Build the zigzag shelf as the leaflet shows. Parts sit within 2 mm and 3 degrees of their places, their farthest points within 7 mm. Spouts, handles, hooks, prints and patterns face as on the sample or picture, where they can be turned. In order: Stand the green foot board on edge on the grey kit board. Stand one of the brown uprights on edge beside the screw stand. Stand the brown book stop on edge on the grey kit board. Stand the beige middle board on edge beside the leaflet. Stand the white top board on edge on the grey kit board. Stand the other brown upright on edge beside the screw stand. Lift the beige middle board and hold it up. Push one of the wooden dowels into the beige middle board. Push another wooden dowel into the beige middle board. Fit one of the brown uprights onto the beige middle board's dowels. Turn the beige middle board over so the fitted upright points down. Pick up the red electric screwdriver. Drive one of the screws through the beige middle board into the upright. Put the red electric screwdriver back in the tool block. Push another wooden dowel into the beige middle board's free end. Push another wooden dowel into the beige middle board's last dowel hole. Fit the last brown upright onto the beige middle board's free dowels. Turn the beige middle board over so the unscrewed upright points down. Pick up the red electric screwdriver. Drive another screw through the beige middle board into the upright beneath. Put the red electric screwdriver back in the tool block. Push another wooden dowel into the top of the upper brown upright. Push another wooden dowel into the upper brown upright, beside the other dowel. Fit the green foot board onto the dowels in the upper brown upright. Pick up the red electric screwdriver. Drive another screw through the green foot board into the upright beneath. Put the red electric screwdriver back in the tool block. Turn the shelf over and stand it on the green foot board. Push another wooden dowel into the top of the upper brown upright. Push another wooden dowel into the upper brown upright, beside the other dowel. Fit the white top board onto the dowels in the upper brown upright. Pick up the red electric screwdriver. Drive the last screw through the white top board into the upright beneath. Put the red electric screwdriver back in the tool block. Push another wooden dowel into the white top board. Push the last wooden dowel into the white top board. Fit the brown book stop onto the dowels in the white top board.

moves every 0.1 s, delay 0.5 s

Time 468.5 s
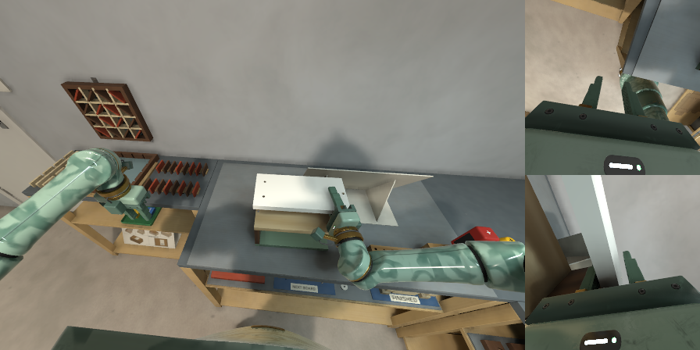C546 R551616343491500600501400500038e615574275 L408629326500600500600500493036e381582260 E505546

R501500477e505503492
R500501469e506504489
R500501464499500500500e507506485
R501500462498501501500e508506483
R502500465494501505500
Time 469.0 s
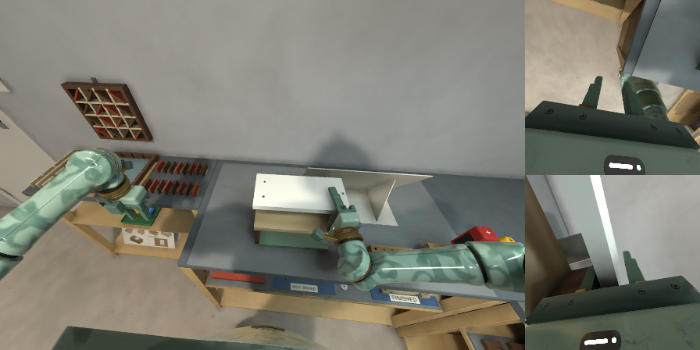C546 R552617342491500600501400500038e616575273 L408629326500600500600500493036e381582260 E505546

R504501472489502509500
R509502480484503514500
R514501487481504517506
R521500493480506520500
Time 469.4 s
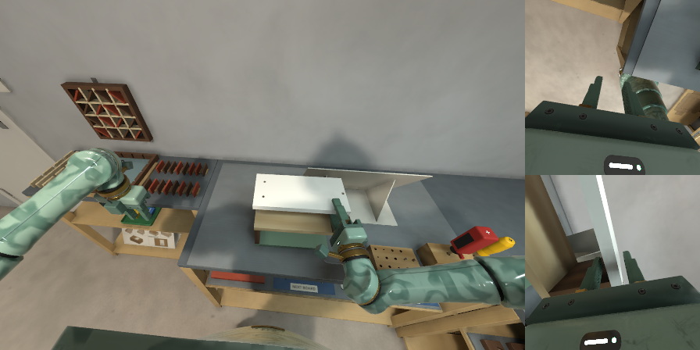C546 R552617328491501600501400501038e619577268 L408629326500600500600500493036e381583260 E505546

R527501496481508521500e523469482
R533501498482510521500
R538501500482512522507
R543500502483513522500
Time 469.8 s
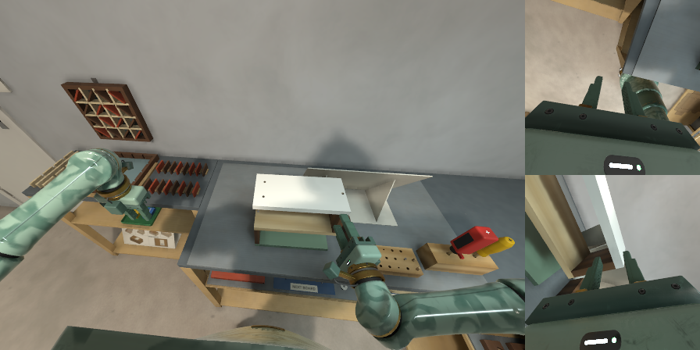C546 R555617318493519598517403519038e626573260 L408629326500600500600500493036e381583260 E505546

R546500503484514521506
R549501504484516520500
R551501505485517519503
R553500506486517518500
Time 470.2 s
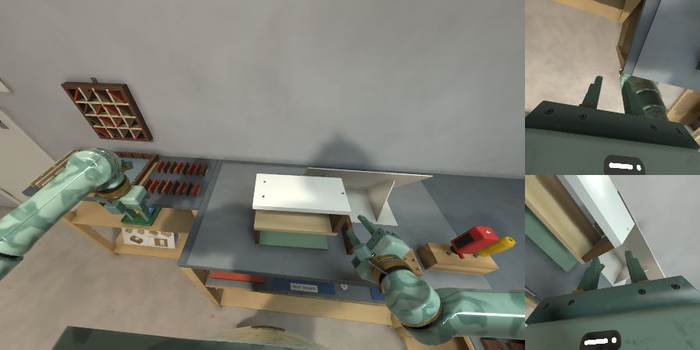C546 R567617316496544590547422541051e635559250 L408629326500600500600500493036e381582260 E505546

R554500505486518517500
R554501504485518516500
R554501504485518515500
R554501504486518513500
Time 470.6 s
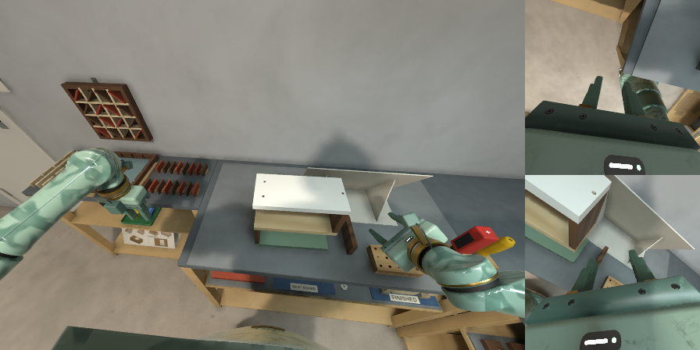C546 R588618319498564577576451543060e640548235 L408629326500600500600500493036e381582260 E505546

R554502503485518511500
R554503501484517509500
R554502499483515508500
R553502496481513506500
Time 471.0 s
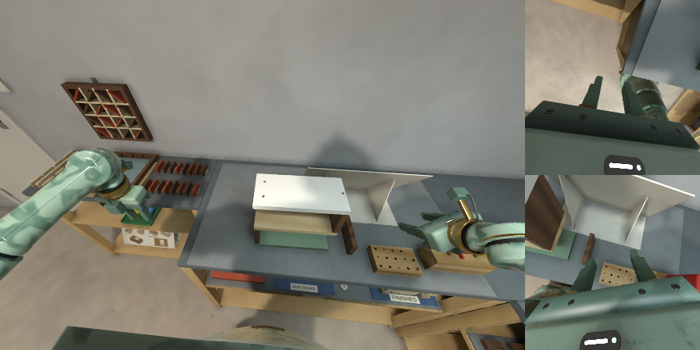C546 R611618321499578562594479528060e641543228 L408629326500600500600500493036e381582260 E505546

R551503493479510504500e498500532
R546504490478507502500
R541502489479504501500
R528503488483501500500
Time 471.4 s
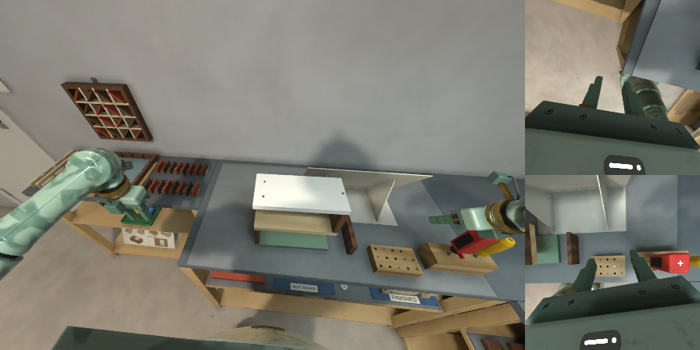C546 R635619323501590543600497505060e641543232 L408629326500600500600500493036e381582260 E505546

R517501491489499500500
R508501494494499499500
hold
hold
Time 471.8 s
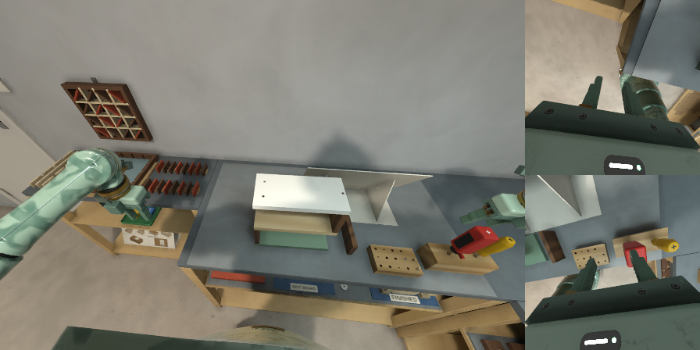C546 R656620320500599515600502492060e638544246 L408629326500600500600500493036e381582260 E505546

hold
hold
hold
hold
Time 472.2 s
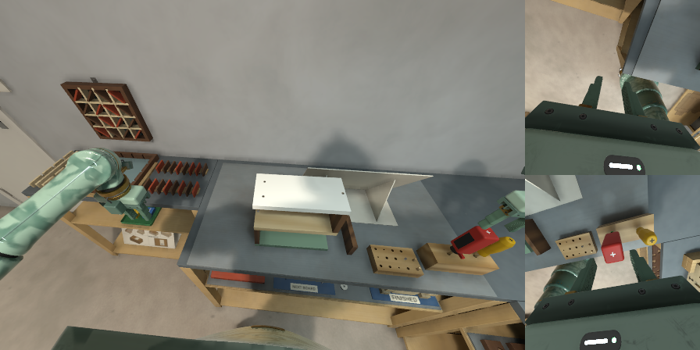C546 R662621317499600501600501492060e637545252 L408629326500600500600500493036e381582260 E505546

R500506499499500500500
R500513498
R500524498499501500500
R500533499
R500538499
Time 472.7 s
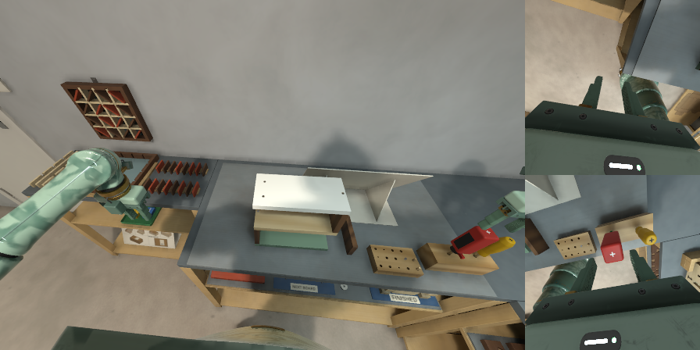C546 R662621317500600500600500492060e637545252 L408629326500600500600500493036e381582260 E505546

R500536500500500499490
R500526500
R500515500501500500500
hold
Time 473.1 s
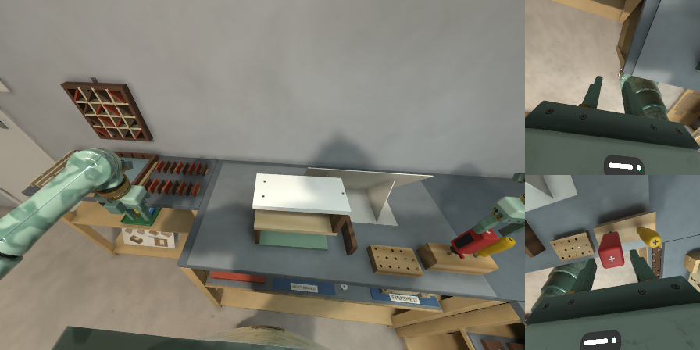C546 R662633316500600499600500491060e635548255 L408629326500600500600500493036e381582260 E505546

hold
hold
R500500499500500500460
R500500500500500500460
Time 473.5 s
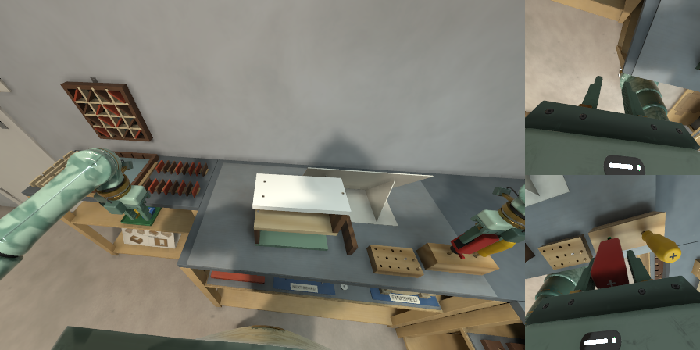C546 R662642316500600499600500491050e633554258 L408629326500600500600500493036e381582260 E505546

R500500500500500500460
R501500499500500499490
R501500499500500499490
R501500499500500499490
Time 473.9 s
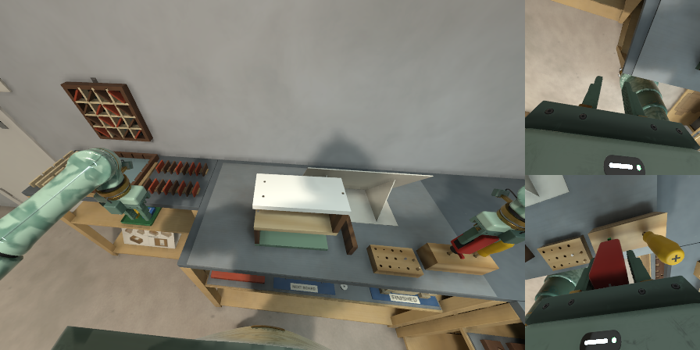C546 R662643316500600499600500491048e633554258 L408629326500600500600500493036e381582260 E505546

hold
hold
hold
hold
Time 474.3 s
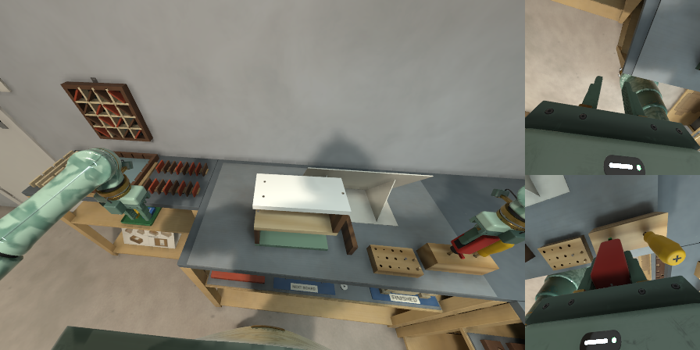C546 R662643316500600500600500491042e633554258 L408629326500600500600500493036e381582260 E505546

R501494500
R501488500
R501478500
R501469499
R501463499
R501461500
R500467500500500500500
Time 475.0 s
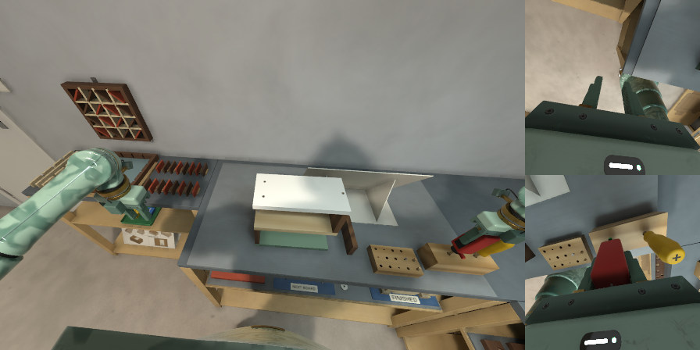C546 R662640316499600499600501491042e633553257 L408629326500600500600500493036e380582260 E505546

R499475500
R499486500
hold
R500498500
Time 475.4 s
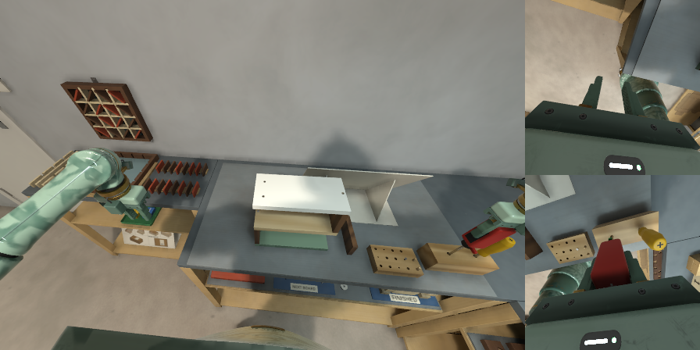C546 R662627316500600499600500491042e636547253 L408629326500600500600500493036e381582260 E505546

hold
hold
hold
R499498500
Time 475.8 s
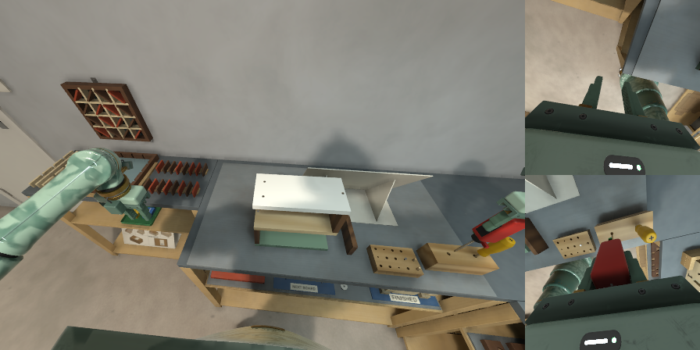C546 R662621316500600499600500491042e637545251 L408629326500600500600500493036e381582260 E505546

R499498501
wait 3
R492497499500497500500
R483496499500493500500
R470495499500487500500e503493490
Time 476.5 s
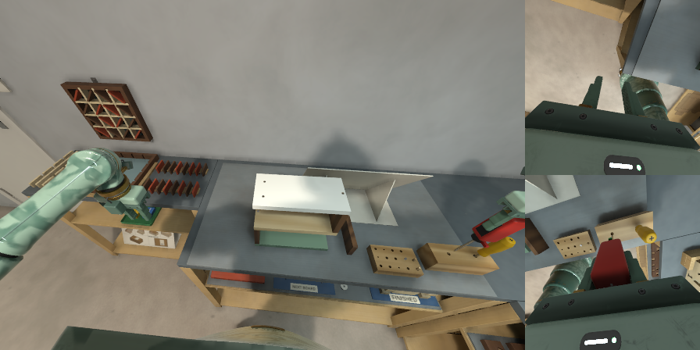C546 R662621317500600499600500491042e637545251 L408629326500600500600500493036e380582260 E505546

R459495499500482500500
R451500499500478500500
R449506499500476501500
R454514499500478501500
R461519500501483501500
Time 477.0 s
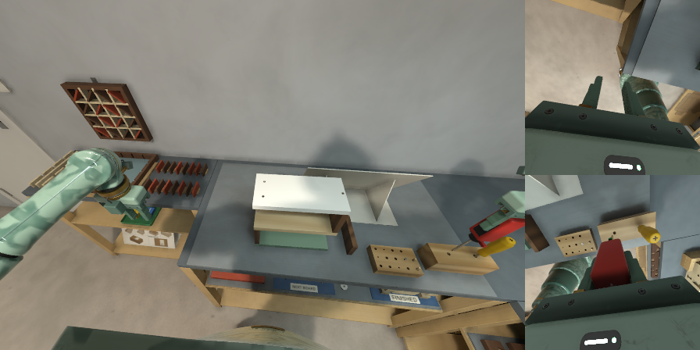C546 R657620316500600499600500498042e638544249 L408629326500600500600500493036e380582260 E505546

R473518500500489500500
R484513499500494500500
R493506499500497500500
hold
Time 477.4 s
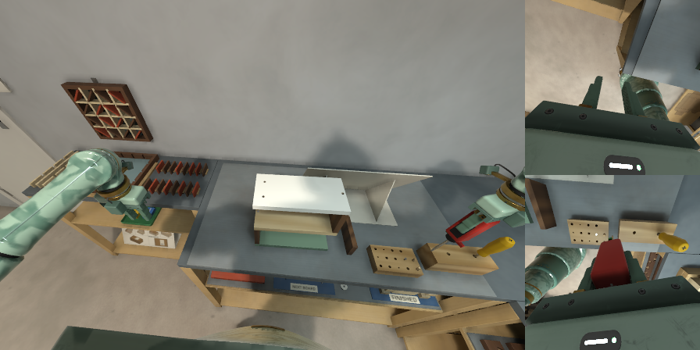C546 R638622316500600500595500530042e638545247 L408629326500600500600500493036e381583260 E505546

R499499500
hold
hold
hold
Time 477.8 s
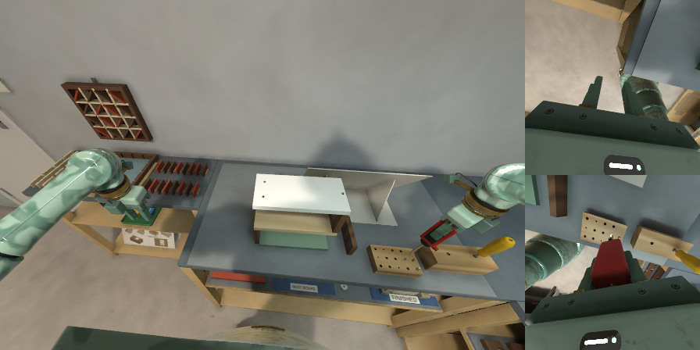C546 R627629316500600500590500544042e638546249 L408629326500600500600500493036e381583260 E505546

hold
hold
R500498499
R501498499
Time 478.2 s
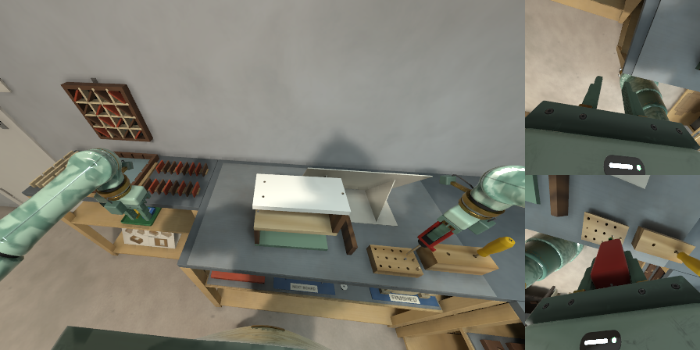C546 R627629316500600500590500544042e637546249 L408629326500600500600500493036e381583260 E505546

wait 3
R500503497
R501508495
R501509495
R501507497
R500504498
R499503499
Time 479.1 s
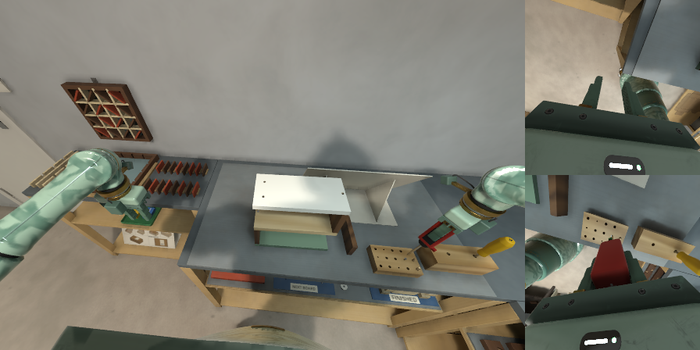C546 R627629316500600500590500544042e638547249 L408629326500600500600500493036e381583260 E505546

R499503500
R500503500
hold
R501505499
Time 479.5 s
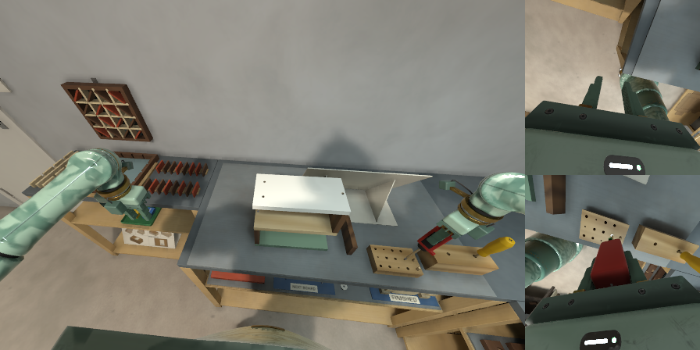C546 R628633314500600500590500544042e638547248 L408629326500600500600500493036e381583260 E505546

hold
hold
hold
R501504499
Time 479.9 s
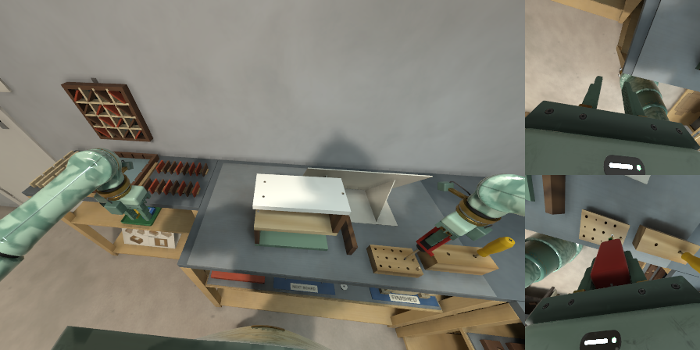C546 R628634315500600500590500544042e638548249 L408629326500600500600500493036e381583260 E505546

R501503499
R501502499
R501501499
R500499499
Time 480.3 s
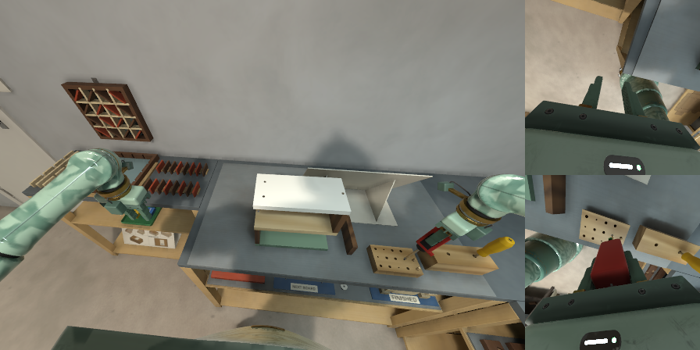C546 R628634315499600501590500544042e638548249 L408629326500600500600500493036e381583260 E505546

R500497499
R500496500
R500494500
R500492500
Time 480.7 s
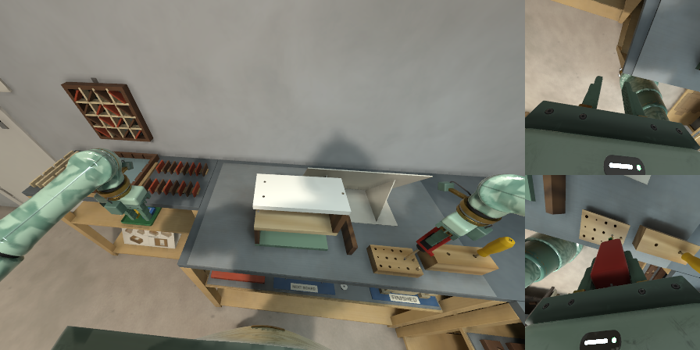C546 R628634315500600501590500544042e638548248 L408629326500600500600500493036e381583260 E505546

R500491500
R500490499
R499489499
R499488500
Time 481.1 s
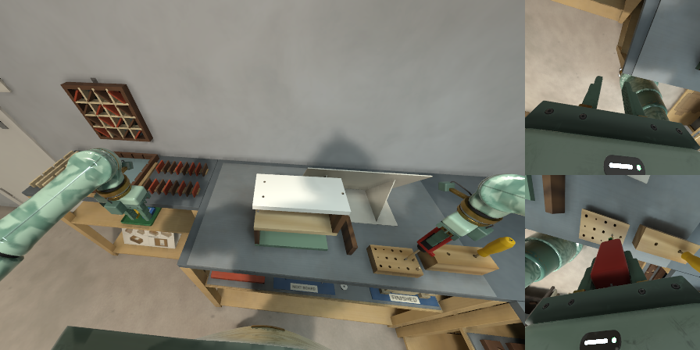C546 R628633314500600500590500544042e638547248 L408629326500600500600500493036e381583260 E505546

R500488501
R500484503
R500481506
R500481507
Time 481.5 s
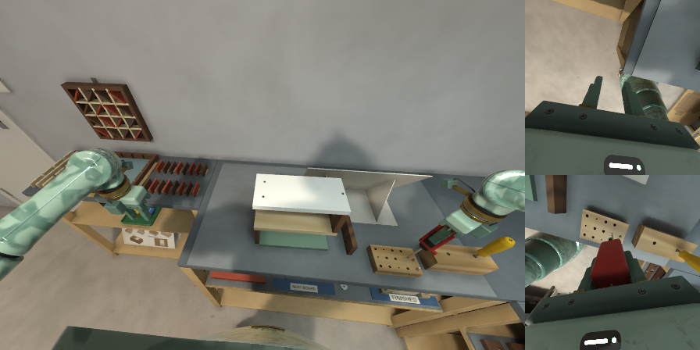C546 R628630314500600500590500544042e638546247 L408629326500600500600500493036e381583260 E505546

R500485507
R500491504
hold
hold
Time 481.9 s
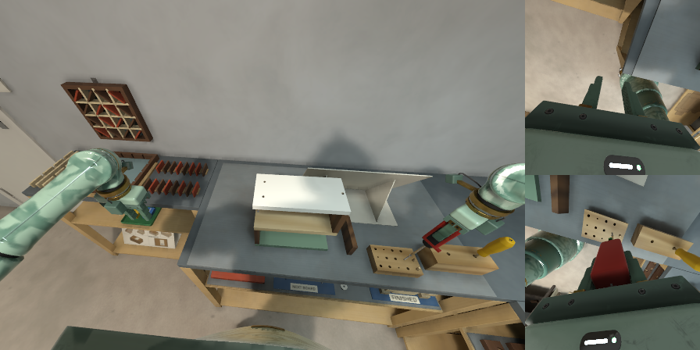C546 R628624315500600500590500544042e638545247 L408629326500600500600500493036e381583260 E505546

R500492500
R499483500
R499471499
R499462499
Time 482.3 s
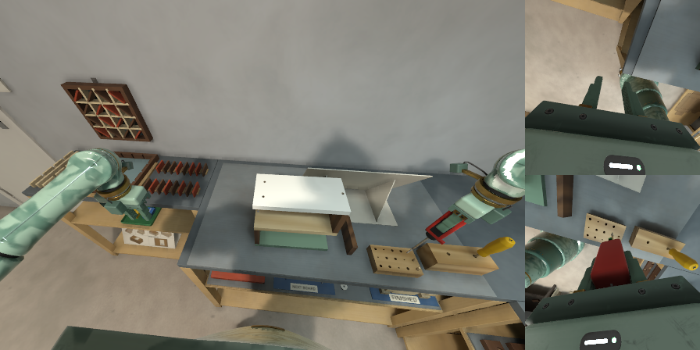C546 R628619318500600500590500543042e638544248 L408629326500600500600500493036e381583260 E505546

R496455501e501487498
R491454503500499500500e500487502
R481458507500498500500e499489508
R472465510500497500500e497491515
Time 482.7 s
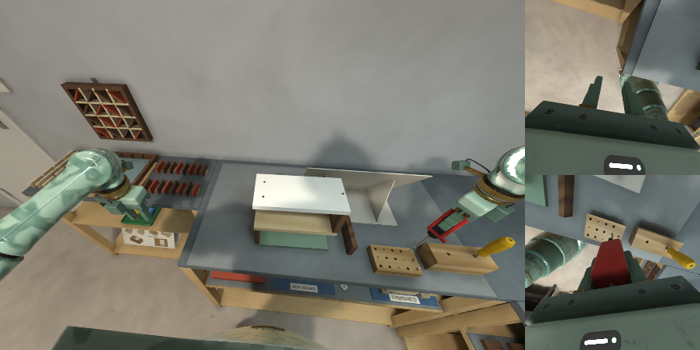C546 R628615318500600500590500543042e638543246 L408629326500600500600500493036e381583260 E505546

R462471515500497500500e492489522
R457475517500497500500e490488528
R455477517500497500500e488485529
R454476517500496501500
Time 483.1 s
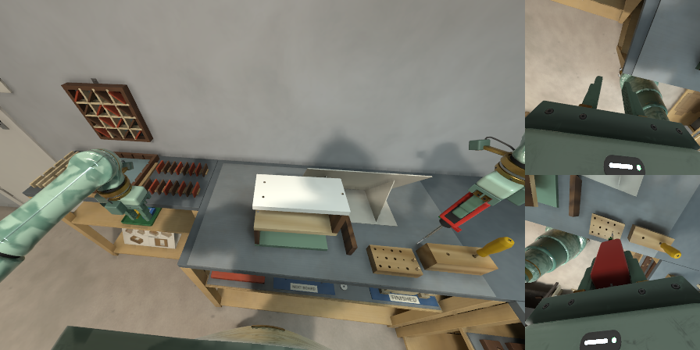C546 R625597319500600501590500544042e638539247 L408630326500600500600500493036e381583260 E505546

R454476518500496501500
R455477518500497500500
R455477517500497500500
R455477517501497500500
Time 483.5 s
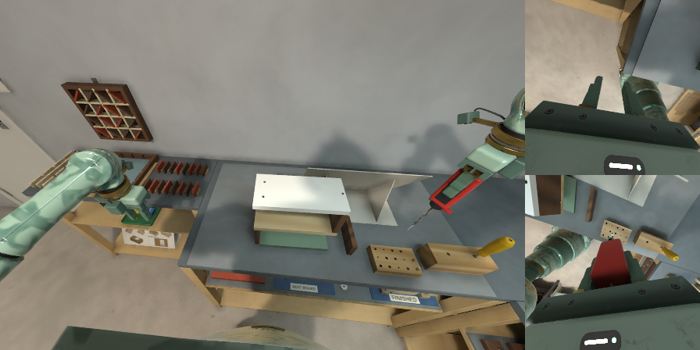C546 R609585325500600501588500548042e634533258 L408629326500600500600500493036e381583260 E505546

R455476517501496500500
R455477517500496500500
R458479516500497500500
R464481514501498500500
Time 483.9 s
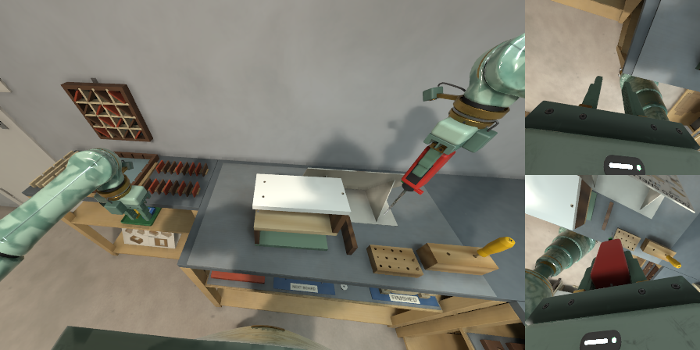C546 R587575333500600500585500553042e626526271 L408629326500600500600500493036e381583260 E505546

R474485510501498501500
R483490506
R493495502
hold
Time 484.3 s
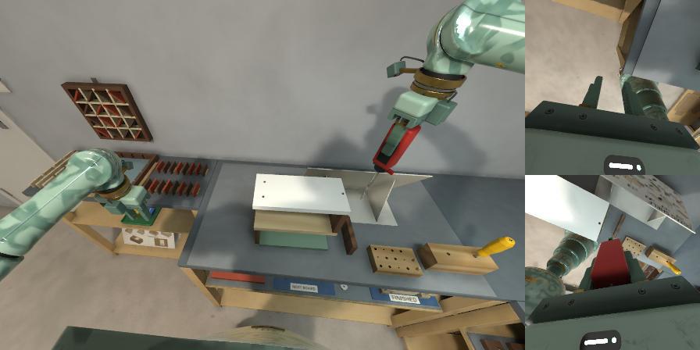C546 R570567340500600500582500557042e613519283 L408629326500600500600500493036e381583260 E505546

hold
R500499499
hold
hold
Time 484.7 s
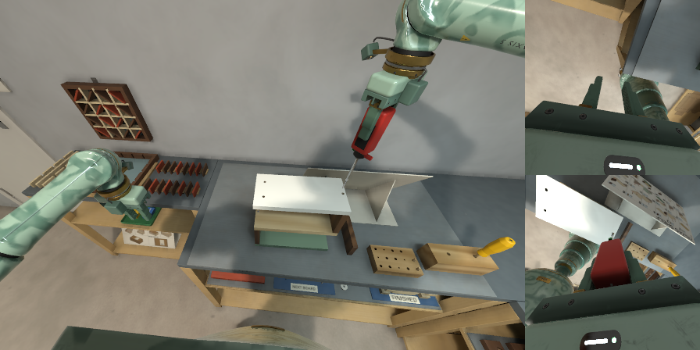C546 R560562343499600500581501558042e607516287 L408629326500600500600500493036e381583260 E505546

hold
R502501497
R504503495500499499500
R505505494
R505505494
R503505496
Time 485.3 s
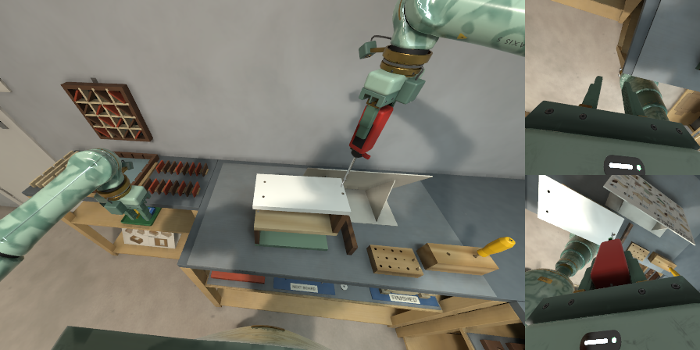C546 R560562343499600501581501558042e607516287 L408629326500600500600500493036e381583260 E505546

R501504498
R500504499
R500503500
R500503500
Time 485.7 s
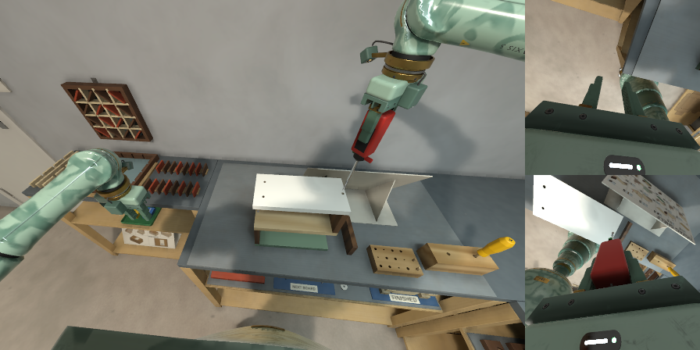C546 R562565341500600501581500559042e609517286 L408629326500600500600500493036e381583260 E505546

R500503499
R500503499
R500503499
hold
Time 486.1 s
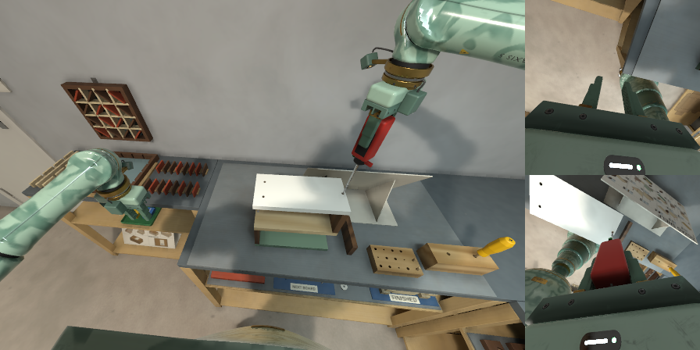C546 R562567341500600501581500559042e610519286 L408629326500600500600500493036e381583260 E505546

hold
hold
R500502499
R500505500
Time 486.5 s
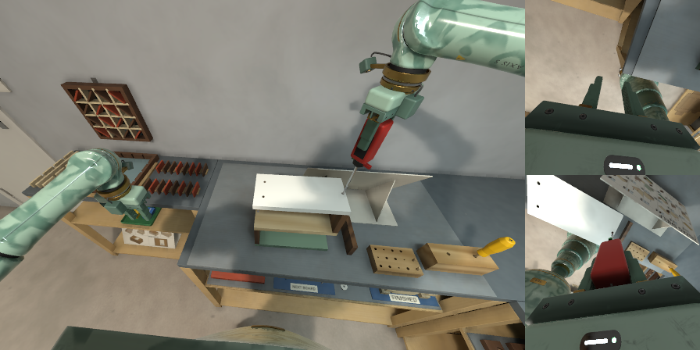C546 R562569341500600501581500559042e611520286 L408629326500600500600500493036e381583260 E505546

R500507500
R500506499
R500504499
hold
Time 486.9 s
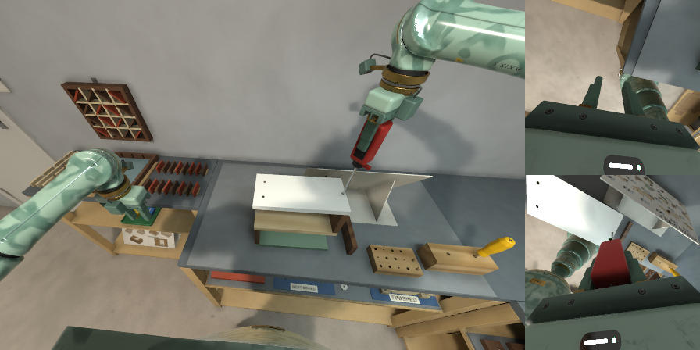C546 R562569341500600501581500559042e611520286 L408629326500600500600500493036e381583260 E505546

hold
R499502499
R500504499
hold
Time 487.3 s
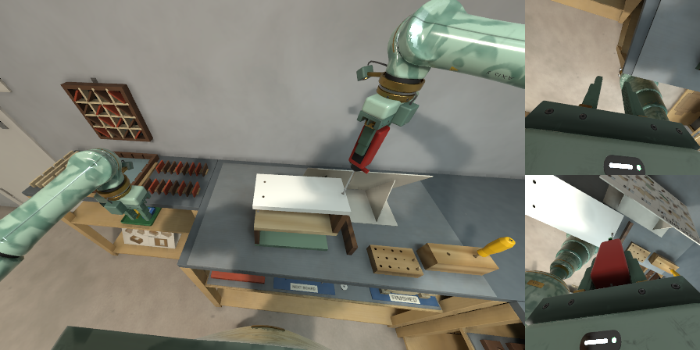C546 R562572341500600501581500559042e611522286 L408629326500600500600500493036e381583260 E505546

hold
hold
hold
R500504500
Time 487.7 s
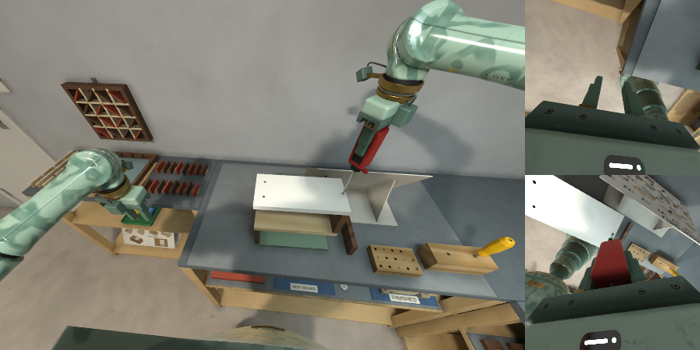C546 R562573341500600501581499559042e611522286 L408629326500600500600500493036e381583260 E505546

R499507500
R499508499
R500509499
R500509500
